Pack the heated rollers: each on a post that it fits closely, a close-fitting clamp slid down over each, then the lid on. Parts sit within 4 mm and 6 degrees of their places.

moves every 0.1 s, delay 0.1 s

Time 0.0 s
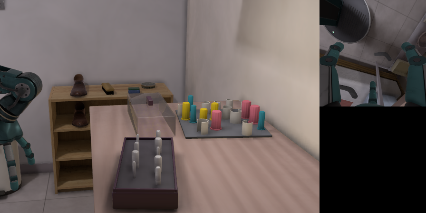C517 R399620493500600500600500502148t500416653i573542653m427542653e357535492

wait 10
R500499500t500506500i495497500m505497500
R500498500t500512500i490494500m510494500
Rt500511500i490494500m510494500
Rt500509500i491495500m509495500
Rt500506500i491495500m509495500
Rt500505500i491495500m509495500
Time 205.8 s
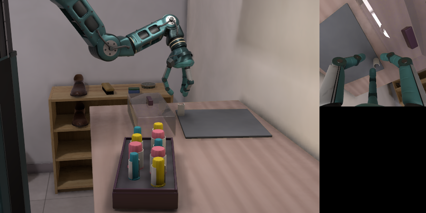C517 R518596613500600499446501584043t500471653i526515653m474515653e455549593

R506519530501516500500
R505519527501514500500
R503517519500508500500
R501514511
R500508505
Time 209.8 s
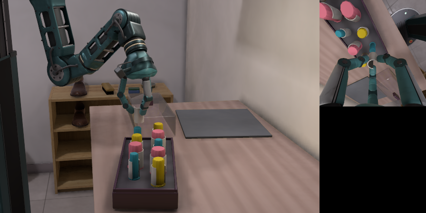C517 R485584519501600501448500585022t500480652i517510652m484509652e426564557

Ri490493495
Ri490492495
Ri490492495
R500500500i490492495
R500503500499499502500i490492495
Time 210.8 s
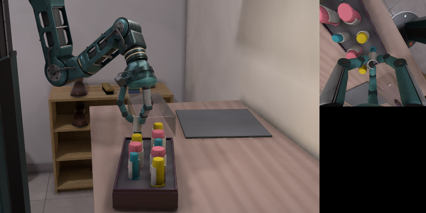C517 R485591518499600499448500585022t500481652i517510652m484509652e424565559

R500526500t500509496i488491493m510494495
R500525501t500510495i487490492m512493494
R500519501t500511495i486490492
R500513500i487490493
R500507500i487490493
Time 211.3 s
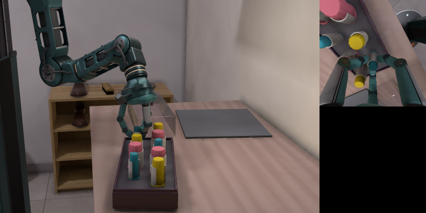C517 R485602518499600499448500585021t500481652i517510652m484509652e420565561

Ri487490493
Ri487490493
Ri487490493
Rt500508497i490492495m509495496
Rt500503499i496497499m503498499
R500501500t500499500i501500500m499500500
R500500500t500499500m499501500
R500499500t500498500i501501500m498501500
R500490500t500498500i502501500m498501500
R500479501t500494500i505503500m494504500
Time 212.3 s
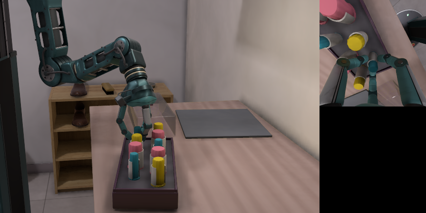C517 R485601518499600499448500585027t500478652i519511653m482510652e420565560

R501469509t500493500i505503500m493504500
R502465520500499501500t500495500
R504475535500498501500
R505489548501497500500
R505499555501497500500
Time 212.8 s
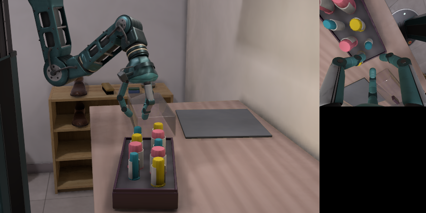C517 R486587532499600499445500584040t500472652i524514653m475514652e423565561

R505503555501497500500
R505504554501497500500
R505504554501497500500
R506504554501497500500
R506504555501497500500
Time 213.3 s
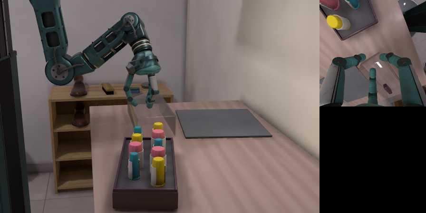C517 R488589562499600499441500580040t500472652i524514653m475514652e422565566

R505504555501497500500
R505504555501497500500
R506504554501497500500
R505504553501497500500
R505504551501497500500
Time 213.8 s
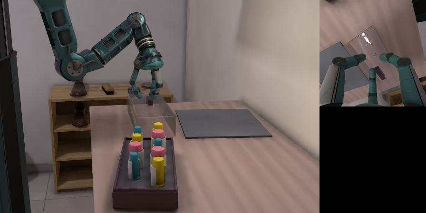C517 R490591592499600499436500577040t500472652i524514653m475514652e429563575

R504505546501498500500
R503507533
R502509519501499500500
R501506508
R500502502
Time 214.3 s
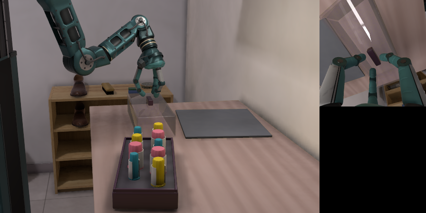C517 R491595608499600499434500575040t500472652i524514653m475514652e433561582

R500500500
hold
R500501500
R500507499
R500514499501501499500
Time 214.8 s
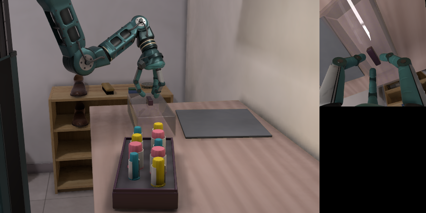C517 R492596608500600500434500575040t500472652i524514653m475514652e433561581

R500516499
R500513499
R500508500
R500503500
hold
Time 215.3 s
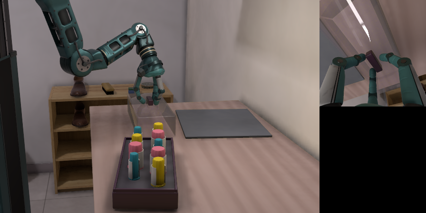C517 R491601607500600501435500576040t500472652i524514652m475514652e431562580

Ri501501500
Rt500502500i498499500m502499500
Rt500508500i493496500m507496500
Rt500505500i497498500m503498500
Rt500513495i484491493m516491493
Rt500524488i471483481m530483481
Rt500526485i468482477m532482477
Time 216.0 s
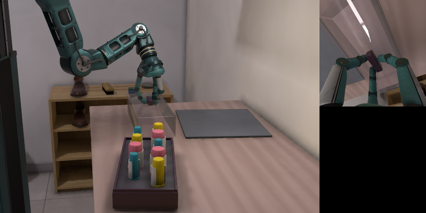C517 R492602607500600501435500576022t500481651i517510651m484509650e431562580

R500499500t500521488i469482478m527484480
R500494500500498500500
R500488500500497500500t500518489i467481477m525486480
R500478500500495499500t500517489i465480474m526485479
R500470500500492499500i463479472
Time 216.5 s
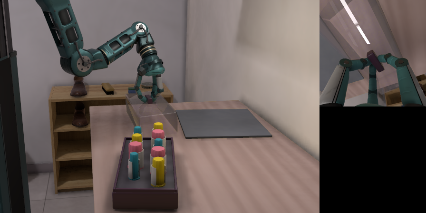C517 R492599607500600501433499574012t500490647i520511652m491505647e432562580

R500466500500489500500i463479472m523487480
R500466500500487500500t500513491i464479473m522487481
R500470500500485500500t500513492i465480475m521488483
R500473498499485500500t500512492
R500475494499486500500m520488483
